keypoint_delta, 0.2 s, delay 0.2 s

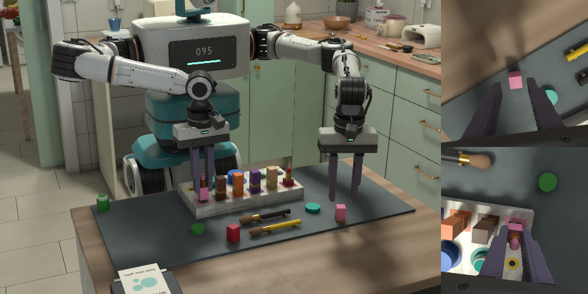R -50 620 1262, 0 100 0, -93 0 -37, 21. L 286 620 1207, 0 100 0, -100 0 1, 40. Base. Camera 698, 0 38 93, 100 1 0

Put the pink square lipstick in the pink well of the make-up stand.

R500500500491500496509499503 L499507500501500500501500500 B500500500
